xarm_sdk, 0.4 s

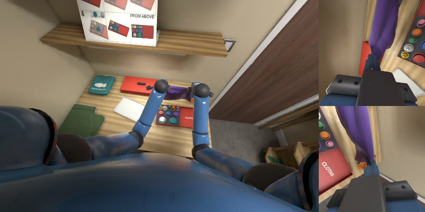R 607 -155 227, 64 0 -77, 77 0 64, 3. L 606 48 228, 64 0 -77, -77 0 -64, 2. Base. Camera 97 9 825, 50 7 -86, 14 -99 0
right.set_servo_cartesian([606.7, -155.3, 227.3, 139.9, -0.1, 90.1])
right.set_gripper_position(23)
left.set_servo_cartesian([605.7, 47.5, 227.8, -140.1, -0.2, -90.0])
left.set_gripper_position(21)
base.move(0.0, 0.0, 0.0)

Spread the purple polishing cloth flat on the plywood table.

right.set_servo_cartesian([606.8, -155.4, 264.6, 139.9, -0.1, 90.1])
right.set_gripper_position(0)
left.set_servo_cartesian([605.9, 47.5, 265.8, -140.1, -0.2, -90.0])
left.set_gripper_position(6)
base.move(0.0, 0.1, 0.0)
